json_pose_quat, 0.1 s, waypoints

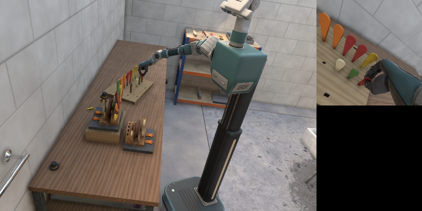R 223 -759 90, 3 -3 -100, 73 -68 4, 1, tips 15 39 124, 24 54 126, 6 54 125, -9 41 58, -21 40 53. Base. Camera 859 897 960, -37 -75 -54, -92 36 13
{"arm": {"position": [0.223, -0.759, 0.090], "rotation": [0.019, 0.916, 0.401, 0.007], "gripper": 0.001, "thumb": [0.015, 0.039, 0.124], "index": [0.024, 0.054, 0.126], "middle": [0.006, 0.054, 0.125], "ring": [-0.009, 0.041, 0.058], "little": [-0.021, 0.040, 0.053]}, "base": [0.000, 0.000, 0.000]}

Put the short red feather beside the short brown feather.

{"arm": {"position": [0.224, -0.758, 0.090], "gripper": 0.000, "thumb": [0.017, 0.056, 0.117], "index": [0.022, 0.045, 0.122], "middle": [0.005, 0.046, 0.121], "ring": [-0.010, 0.042, 0.056], "little": [-0.021, 0.041, 0.051]}}
